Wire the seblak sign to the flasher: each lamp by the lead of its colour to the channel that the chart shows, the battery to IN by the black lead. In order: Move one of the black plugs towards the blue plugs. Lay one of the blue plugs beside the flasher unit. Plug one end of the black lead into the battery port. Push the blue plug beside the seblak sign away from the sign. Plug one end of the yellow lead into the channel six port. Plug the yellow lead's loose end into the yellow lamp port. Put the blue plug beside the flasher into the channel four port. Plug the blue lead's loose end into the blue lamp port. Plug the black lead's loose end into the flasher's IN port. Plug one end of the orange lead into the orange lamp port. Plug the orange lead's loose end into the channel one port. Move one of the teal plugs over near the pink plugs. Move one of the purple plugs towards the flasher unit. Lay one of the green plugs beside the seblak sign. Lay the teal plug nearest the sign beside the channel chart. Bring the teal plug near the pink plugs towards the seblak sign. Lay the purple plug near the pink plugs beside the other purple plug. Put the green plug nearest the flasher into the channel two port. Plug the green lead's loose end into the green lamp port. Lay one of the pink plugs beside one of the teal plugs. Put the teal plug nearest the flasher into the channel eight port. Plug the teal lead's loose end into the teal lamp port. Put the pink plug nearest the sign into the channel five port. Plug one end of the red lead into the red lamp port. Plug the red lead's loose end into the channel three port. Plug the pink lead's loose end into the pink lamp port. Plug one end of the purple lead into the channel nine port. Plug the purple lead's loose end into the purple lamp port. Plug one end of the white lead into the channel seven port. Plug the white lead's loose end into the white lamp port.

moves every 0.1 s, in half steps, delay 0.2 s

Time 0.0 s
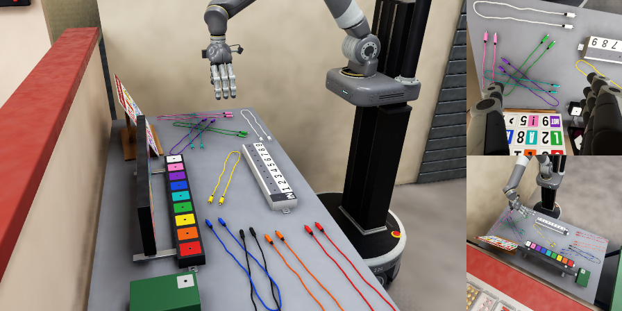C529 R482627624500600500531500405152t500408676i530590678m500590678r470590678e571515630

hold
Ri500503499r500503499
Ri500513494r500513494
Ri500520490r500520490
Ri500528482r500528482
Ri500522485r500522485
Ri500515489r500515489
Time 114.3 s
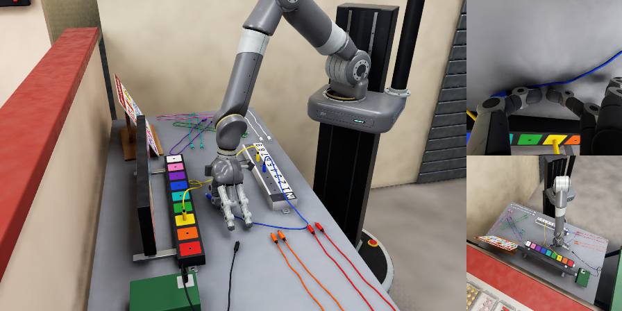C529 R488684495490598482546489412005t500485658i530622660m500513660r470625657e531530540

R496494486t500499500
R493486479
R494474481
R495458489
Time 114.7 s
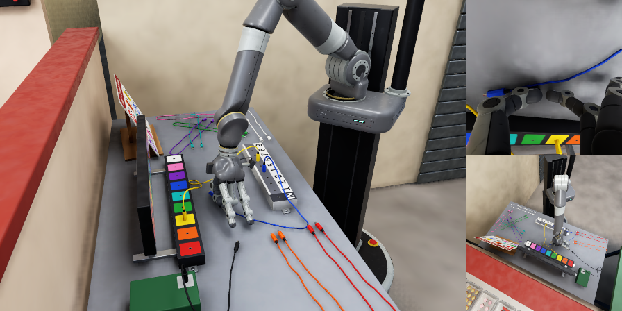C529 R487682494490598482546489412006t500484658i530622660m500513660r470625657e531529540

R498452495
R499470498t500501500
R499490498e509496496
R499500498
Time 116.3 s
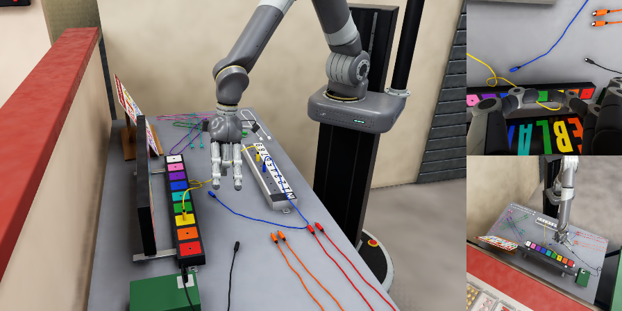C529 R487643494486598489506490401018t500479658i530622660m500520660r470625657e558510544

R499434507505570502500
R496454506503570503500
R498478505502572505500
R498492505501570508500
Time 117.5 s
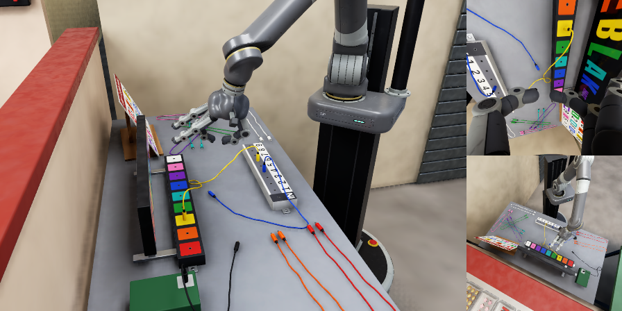C529 R486627499474594521404474499018t500478658i530622660m500520660r470625657e575511530

R498502505495564524500
R500500504494564527500
R500500509493564529500
R501502506492562530500
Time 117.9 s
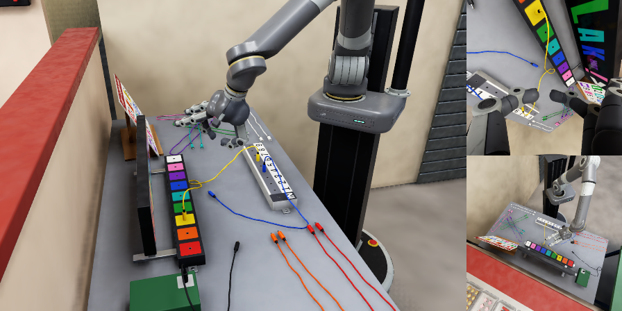C529 R485627501470590532422458546018t500478658i530622660m500520660r470625657e581515520

R501502506492560532500
R499502507491560533500
R499510507490560535500
R499522507490558537500
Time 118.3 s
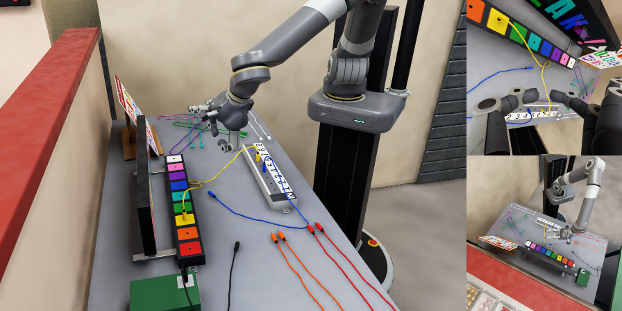C529 R485627503467585541465449578018t500478658i530622660m500520660r470625657e588522511

R498544505490558537500
R499564507489556540500
R497582508490554542500
R499594507488552542500
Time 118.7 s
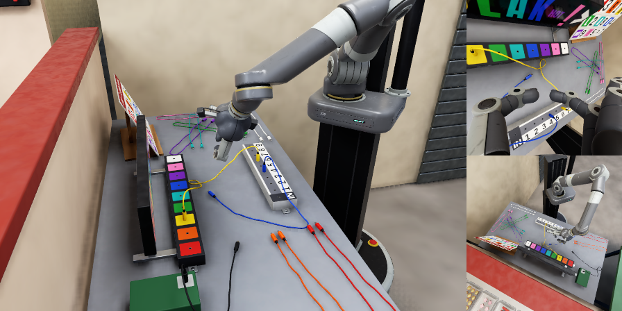C529 R485636504464578550518453586018t500478658i530622660m500520660r470625657e594537497

R501598506487548541500
R501598506489544538500
R499588507490532531500
R500574504492520521500
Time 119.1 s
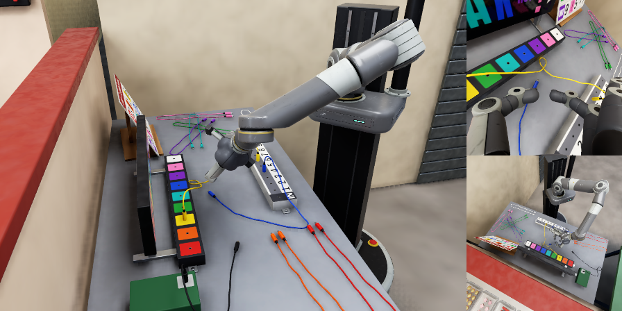C529 R485657506461571559562473573018t500478658i530622660m500520660r470625657e597563483

R501552502496510511500
R500530500
R500514500
hold
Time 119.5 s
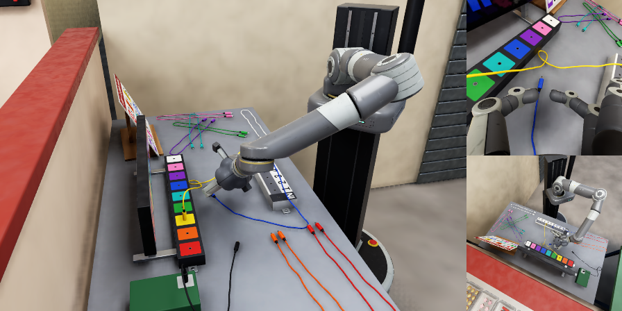C529 R485670507460569561572482567018t500478658i530622660m500520660r470625657e598576480

hold
hold
R487516515497500497500
R474534529494500496500
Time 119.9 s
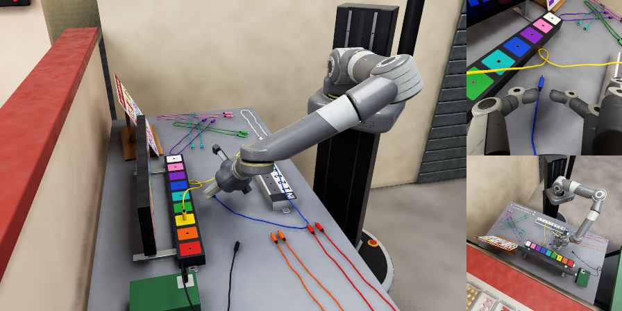C529 R485670507460569560571482568018t500478658i530622660m500520660r470625657e598576480

R471542533494500496500
R478540525
R489530514497500499500
R495524504
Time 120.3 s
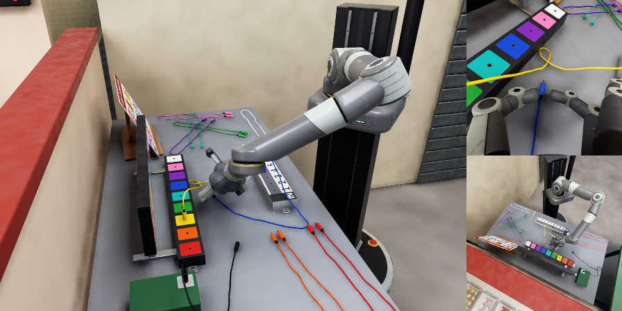C529 R479679513462572558571482568018t500478658i530622660m500520660r470625657e590578480

R500516500
R501510502
hold
hold
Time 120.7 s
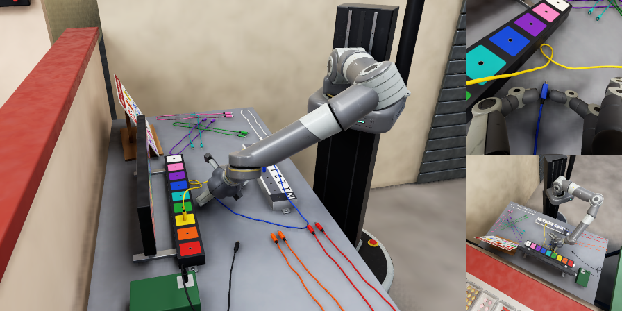C529 R479683513462572558571483568018t500479658i530622660m500520660r470625657e588580479

Rt500505500i500503497m500496500
Rt500506500m500495500
Rm500495500
R500500500t500504500m500495500
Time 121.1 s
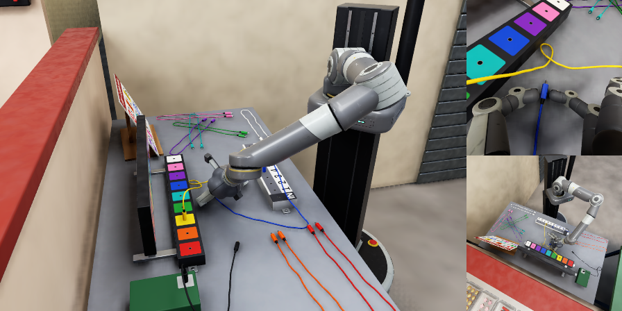C529 R479683514462573557571483568012t500481658i530621660m500517660r470625657e588580479

Rt500503500m500495500
Rt500503500m500495500
Rt500499500m500499499
Rt500506496i500502498m500488493r500496503
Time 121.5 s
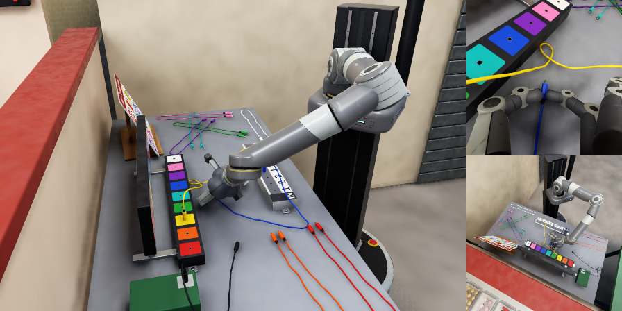C529 R479683514462573558571483568005t500485658i530621660m500513661r470625657e588580479

Rt500512491i500498501m500478484r500493506
Rt500518487i500495504m500471478r500493506
Ri500493505r500492506
Rt500516489i500494504m500474482r500492506
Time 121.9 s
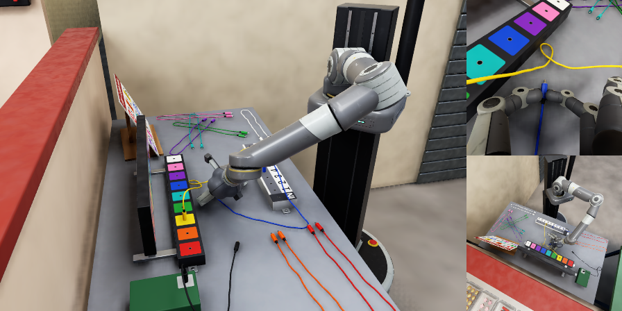C529 R479683514462573558571483568005t500485658i530616665m500513660r470619661e588580479

Rt500513492i500494504m500478486r500492506
Rt500510494i500497502m500483490r500492505
Ri500501499r500492505
Rt500512493m500480488r500492505
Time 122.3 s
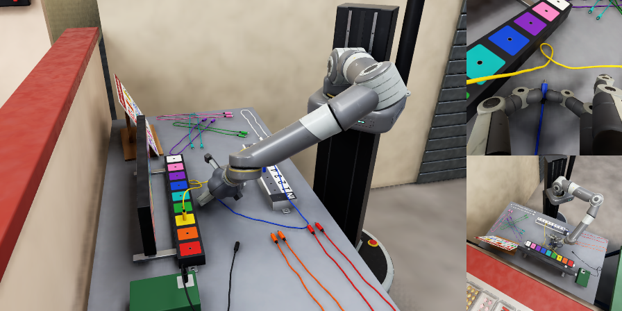C529 R479683514462573558571483568004t500485658i530604673m500513660r470612667e588580479

Rt500514491i500504497m500477485r500492505
Rt500515490m500475483r500492505
Rt500517488i500506496m500472480r500492505
Rt500519487i500507496m500470478r500492505
R498492501r500492505
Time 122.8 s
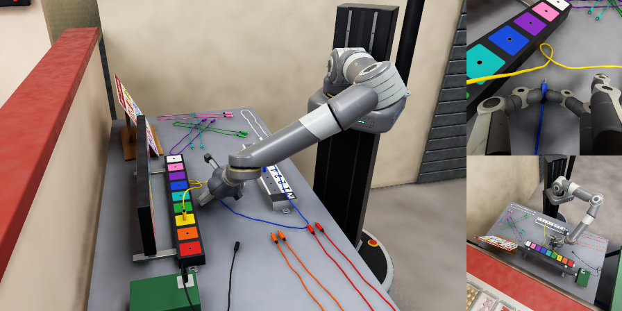C529 R479682514463573558571482568004t500485658i530601675m500512661r470608669e588580479

R498476501t500520486m500469477r500492505
R496452502490500498500r500493504e497438512
R495430502478502495500t500517489i500501499m500473481r500495502
R485420507462508489500t500514491i500499500m500478485r500496502e460376542
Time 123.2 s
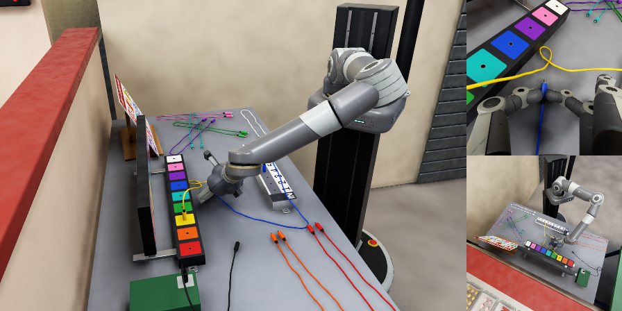C529 R479677513463574556571484569004t500485658i530606671m500512661r470600674e588573481

R480420509450512481500i500500499m500477485r500497501e441372559
R472416510443518475500t500516489i500503498m500474482r500497501e425384568
R466412513439524472500t500518488i500506496m500472479r500498500e410396582
R459408512445528474500t500520486m500469476e405408591
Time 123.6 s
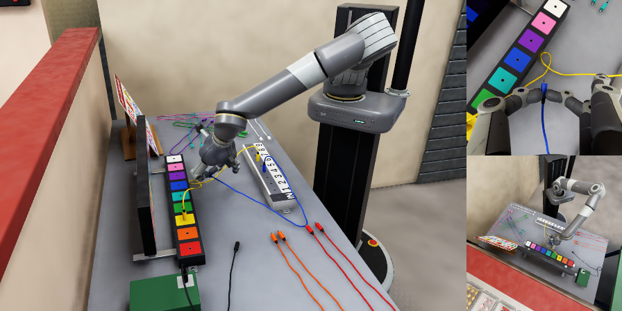C529 R475659515478593529576498565004t500485658i530601675m500512661r470595676e577547492

R457410511460532479500e421440577
R456422509473536484500
R459450505481536491500
R459482507476534495500
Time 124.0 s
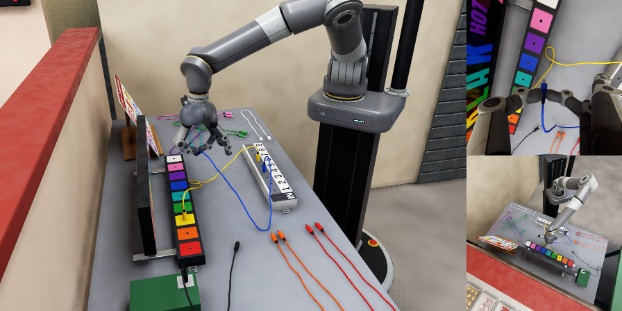C529 R466641516496600501590504544004t500485658i530602674m500512661r470595676e560533508

R459520512463534495500
R461550515446534491500e415512549
R465572516431528487500e391546546
R469582514426522487500e379580543
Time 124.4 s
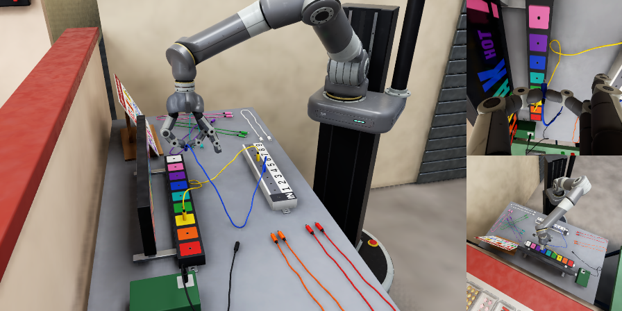C529 R458643518498597474598507517004t500485658i530602674m500512661r470595676e546535516

R474584511433516486500e379586558
R483574510445510490500e398572570
R493552508467504495500
R499532503
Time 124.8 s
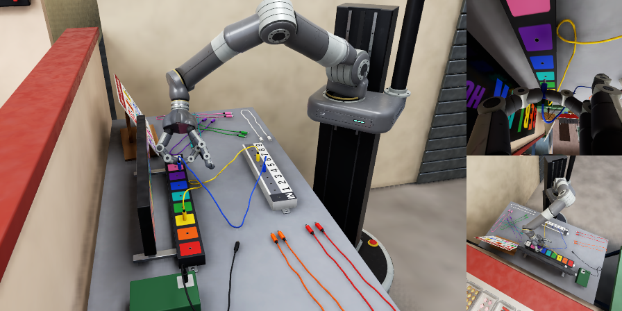C529 R452660519501574432600501502004t500485658i530602674m500512661r470595676e522551528

R501514497497500499500m500469477
Rt500517489i500504497m500474482r500497501
R501502502t500514491i500502499m500478486r500494503
Rt500510493i500503498m500483490
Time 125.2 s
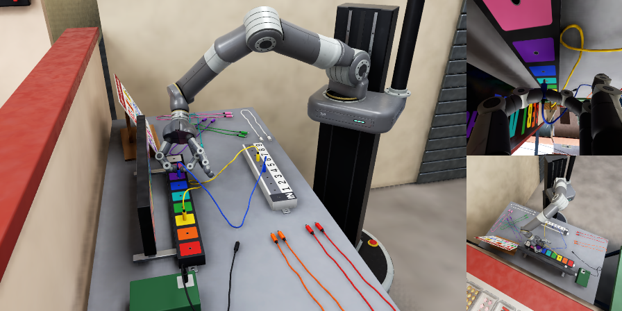C529 R452664519502570428600500502004t500485659i530602674m500512661r470594676e518555530

Ri500505497r500499501
Ri500505497r500502499
hold
R499504498496500502500t500510494i500504497r500503499
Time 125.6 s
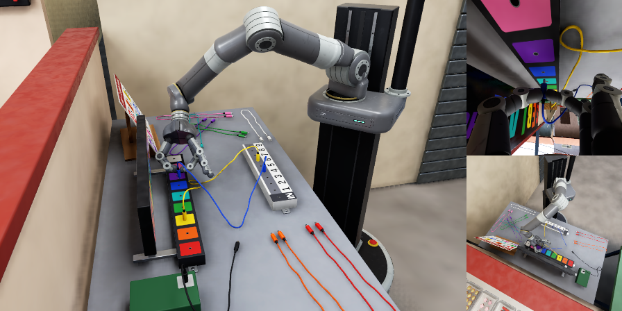C529 R452664519502570428600500502004t500485658i530603673m500512661r470591678e518555530

R499510492493500503500
R498516490493500503500
R500516489493500503500
R499514494
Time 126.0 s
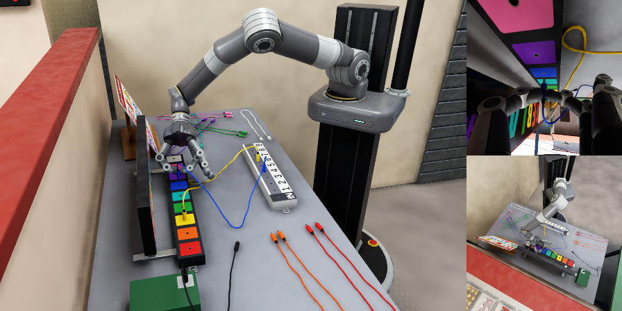C529 R451666518501567426600501502004t500485659i530602674m500512661r470594677e517557531

R499514498
R500514500
R500512500
R500508500t500512493i500506496m500482489r500501499
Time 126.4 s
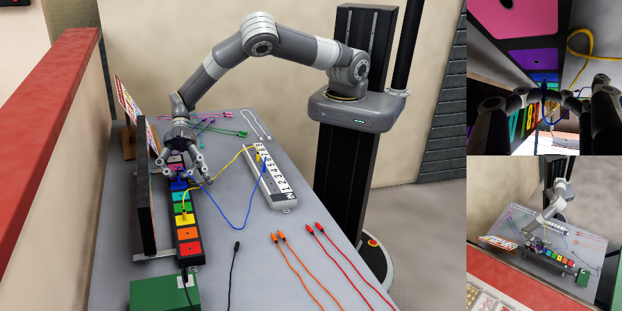C529 R451669517500565424600502502004t500485659i530601674m500512661r470594677e515559532

Rt500513492m500479487
Rt500515490m500476484
Rt500517489i500506496m500474482
Rt500519487m500470478
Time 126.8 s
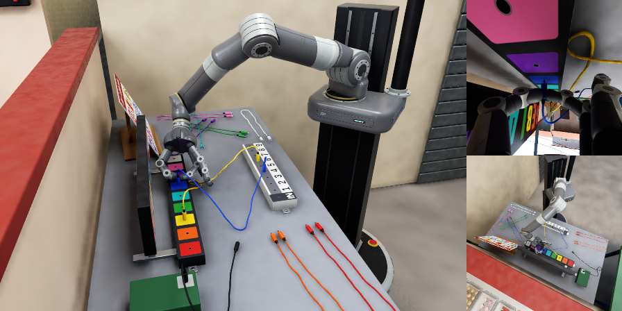C529 R451670517500565424600502502004t500485659i530602674m500512661r470594676e515559532

R501508502500500500500t500520486m500469477
R502514504
R502520504
R501522502
R501524502
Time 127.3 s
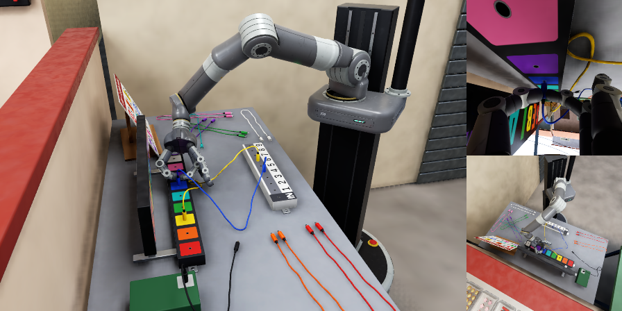C529 R451671517500565424600503502004t500485659i530603674m500512661r470595676e515560532

hold
hold
R501508497
hold
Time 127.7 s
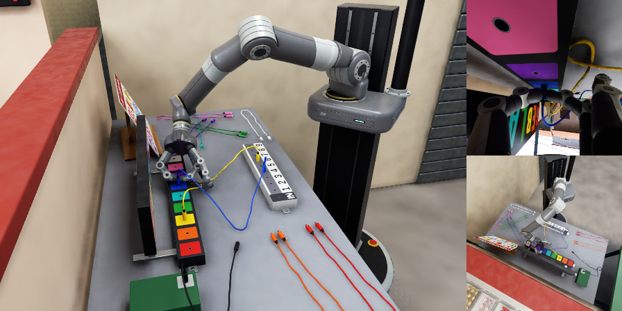C529 R451672518500565424600503502004t500485659i530603674m500512661r470595676e514561532

hold
R500500500500500500500
hold
hold
hold
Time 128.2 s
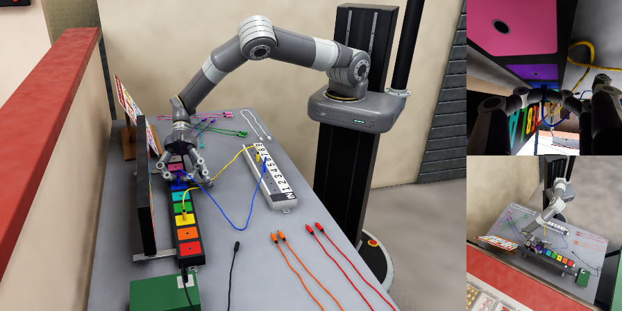C529 R451672518500565424600503502004t500485659i530603674m500512661r470595676e514561532

Rt500518488m500473481
Rt500508495i500502499m500487493
Rt500499500i500501500m500500501
Rt500498500m500502500
Rt500496500m500504500
Rt500495500i500499500m500505500
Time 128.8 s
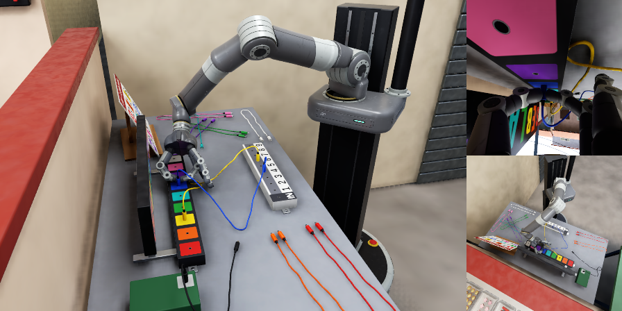C529 R451672518500565424600503502005t500484659i530603674m500512661r470595676e514561532

Rt500496500i500505497m500504500r500507497
R500500500t500499499i500513491m500502499r500516491
Ri500517488r500517491
Rr500516490
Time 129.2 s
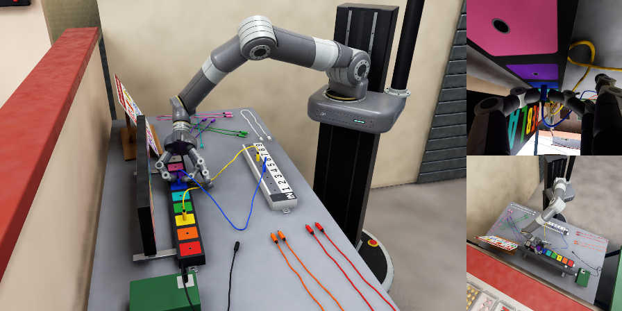C529 R451672518500565424600503502013t500480659i530608670m500517661r470601673e514561532

Rr500514490
R500502500r500512491
R501502502i500505496r500509493
R502492510i500505496r500505496
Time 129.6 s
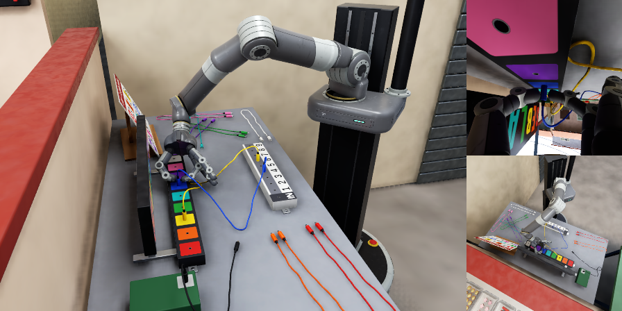C529 R451673518500565424600503502013t500481658i530617664m500517660r470619661e514561532

R501476522i500505496
R500462530i500505495r500501499
R499454533
R501446526i500504496
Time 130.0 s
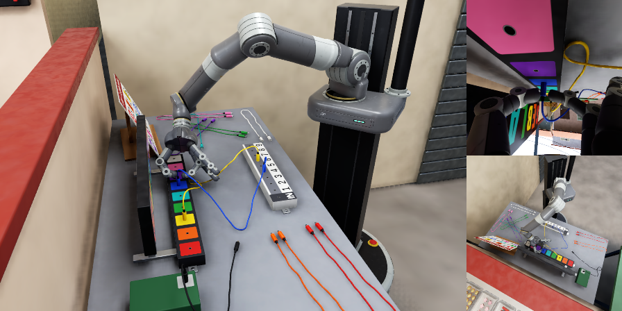C529 R451668522499565424600503502013t500481658i530621660m500517660r470624658e514558535

R500436515r500502498
R501426506501498502500i500505496
R501416502502496504500i500505496
R502410499502492514500
